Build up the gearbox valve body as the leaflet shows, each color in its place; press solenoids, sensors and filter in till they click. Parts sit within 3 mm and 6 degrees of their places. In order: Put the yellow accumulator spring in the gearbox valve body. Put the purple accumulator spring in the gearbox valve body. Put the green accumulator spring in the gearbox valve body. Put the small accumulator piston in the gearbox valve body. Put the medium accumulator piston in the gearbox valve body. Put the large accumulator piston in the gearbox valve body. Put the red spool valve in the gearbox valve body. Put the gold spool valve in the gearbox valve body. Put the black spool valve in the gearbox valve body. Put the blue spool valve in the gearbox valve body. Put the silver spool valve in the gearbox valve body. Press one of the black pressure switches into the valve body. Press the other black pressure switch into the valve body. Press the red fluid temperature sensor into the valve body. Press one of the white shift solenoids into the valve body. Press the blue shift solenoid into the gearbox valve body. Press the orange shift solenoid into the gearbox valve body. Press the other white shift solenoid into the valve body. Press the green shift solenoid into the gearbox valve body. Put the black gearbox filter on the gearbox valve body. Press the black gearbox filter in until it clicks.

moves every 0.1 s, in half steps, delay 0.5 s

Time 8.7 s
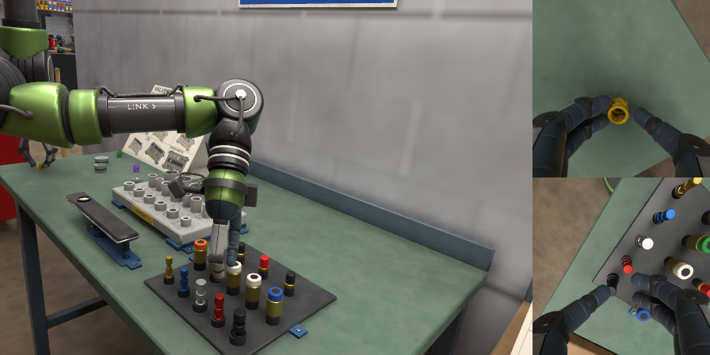C518 R487580379500600500508500600022t500480645i512519646m488519646e405523376 L321606554504600500400504501023t500520646i512481647m488481647e364524476

Lt500493497i500504498m500505498
Lt500491497i500505498m500506498
L499498498t500494497i500504498m500504498
L506486498500502500500t500494498i500505498m500506498
L519472495500506500500
L550464486500514500500
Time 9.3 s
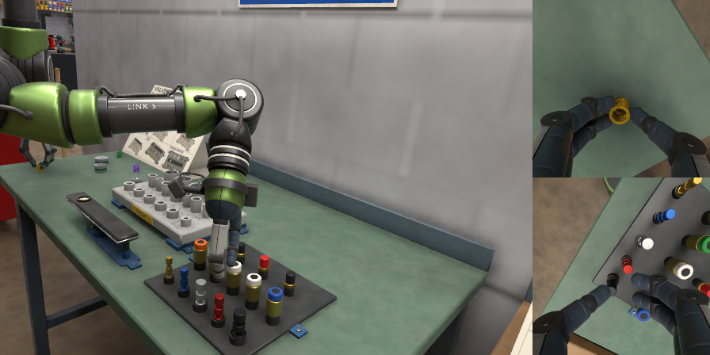C518 R487580379500600500508500600022t500480645i512519646m488519646e405523376 L321606554504600500400504501016t500517646i512485647m488484647e364524476

L581462478499520503500
L607464471499526503500t500493497
L618466467501528502500t500492497i500506498m500506498
L623468464500530500500t500491497i500507498m500507498
L625470464500532500500
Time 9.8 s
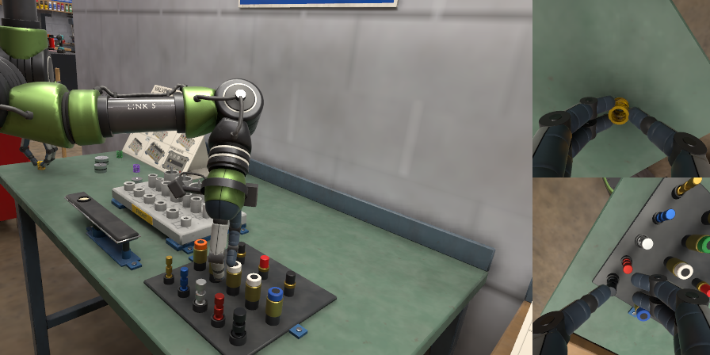C518 R487580379500600500508500600022t500480645i512519646m488519646e405523376 L322604554504600500400504503014t500516645i512485646m488485646e364524475

L626472466500532500500
L626472466500532500500
L625472464499532498500
L625472464499532498500
L625474462497534497500
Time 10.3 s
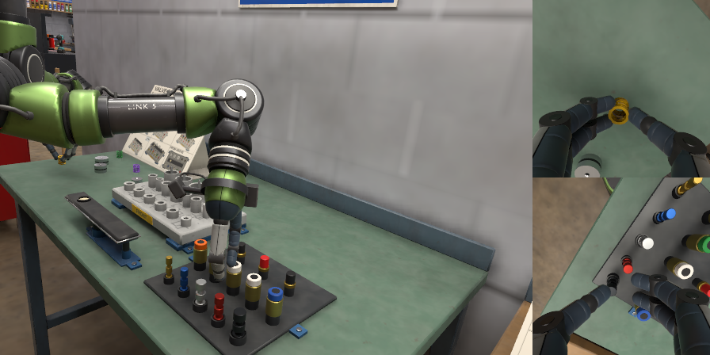C518 R488580379500600500508500600022t500480645i512519646m488519646e405523376 L342597549502600499402502519014t500515645i512485646m488485646e363523461

L626474461497534497500
L626472461497534497500
L626472461499534496500
L626472461499534496500
L626472459497534497500
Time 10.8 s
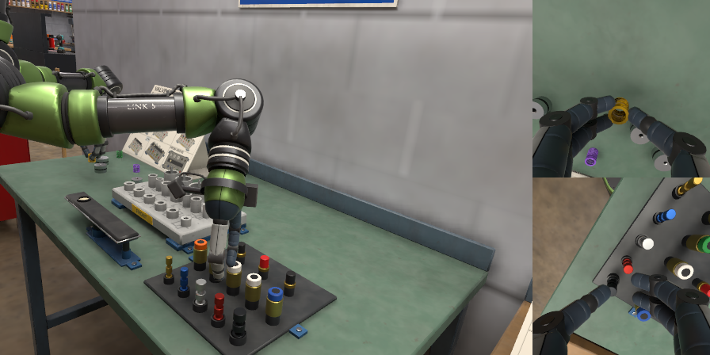C518 R487580379500600500508500600022t500480645i512519646m488519646e405523376 L369591542500600499409500541013t500515645i512485647m488485647e352521456

L625472457497534497500
L625474457496536495500
L622476456498536494500
L617480458499534496500
L596488466499528496500
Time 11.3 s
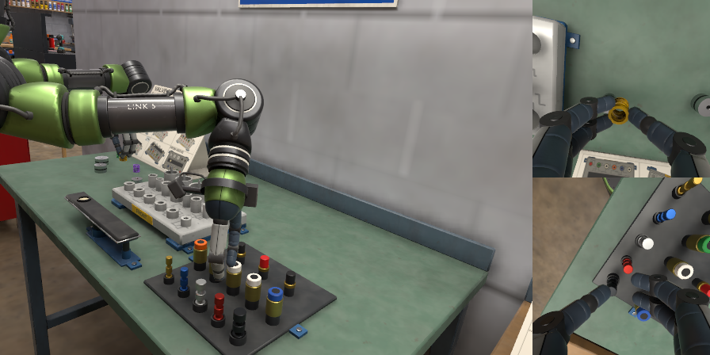C518 R487580379500600500508500600022t500480645i512519646m488519646e405523376 L399584533500600499424501565013t500515645i512485647m488485647e347522466

L572496475497520497500
L541500485497512497500
hold
hold
hold
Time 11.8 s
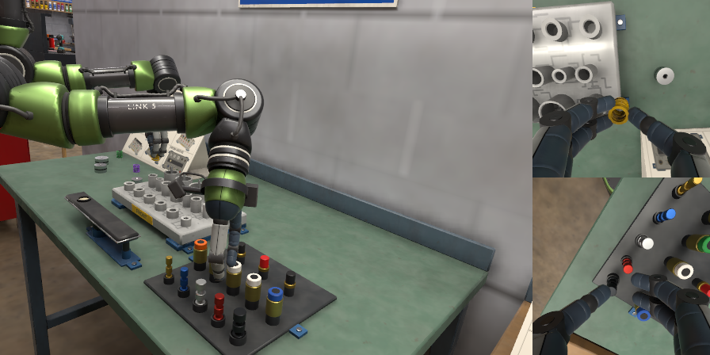C518 R488580379500600500508500600022t500480645i512519646m488519646e405523376 L426579524501600498443503582013t500515645i512485647m488485647e356524477

hold
L500502500
L500506500499500498500
L501510502499500496500
L498512501498500494500
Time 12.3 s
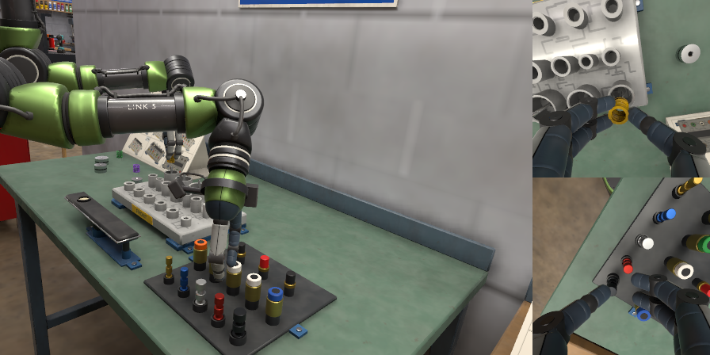C518 R487580379500600500508500600022t500480645i512519646m488519646e404523376 L436579521502600496452504587013t500515645i512485647m488485647e361524479

L498512501
L498514501500500496500
L498514501
L498514501
L498512501500500500500
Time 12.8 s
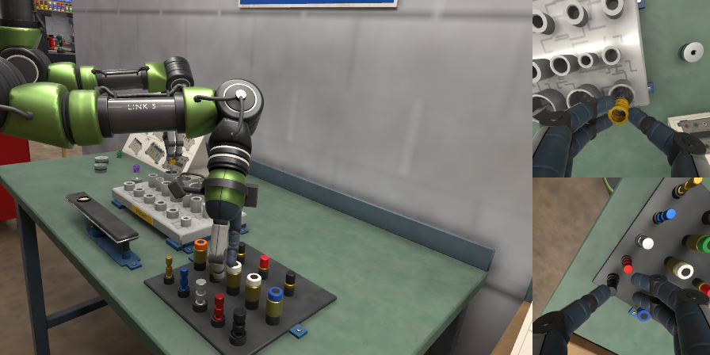C518 R488580379500600500508500600022t500480645i512519646m488519646e405523376 L436580521503600495452506587013t500515645i512485647m488485647e361524479

L497512499
L497512499
L497514499
L499514498
L500512500
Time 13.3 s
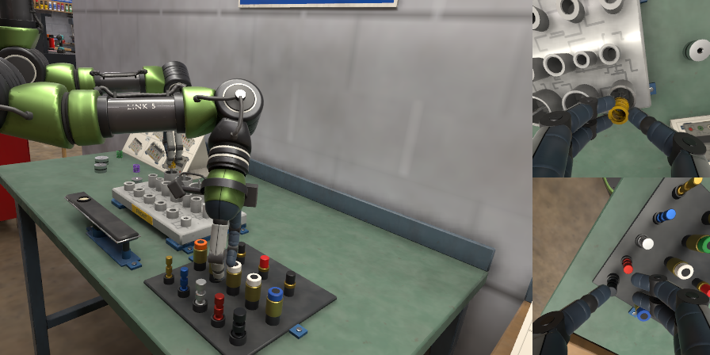C518 R487580379500600500508500600022t500480645i512519646m488519646e405523376 L436583521506600495452507587013t500515645i512485647m488485647e360524479

L500512500
L498512501
L497512499
L497508499
hold
